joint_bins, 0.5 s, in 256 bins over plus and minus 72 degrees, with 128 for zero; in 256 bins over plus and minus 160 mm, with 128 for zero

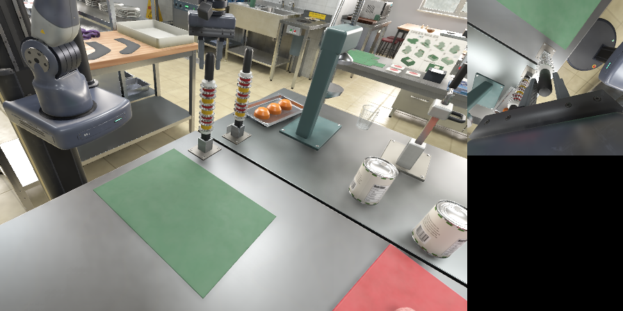R joints -20 26 72 0 82 -109, 493 161 288, 1 1 -100, -78 -63 -1, 33. Torso joints 495. Base. Camera 859 -420 512, -32 73 -61, 87 48 11

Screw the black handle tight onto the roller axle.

128 128 128 127 128 42 75 128 128 128 128
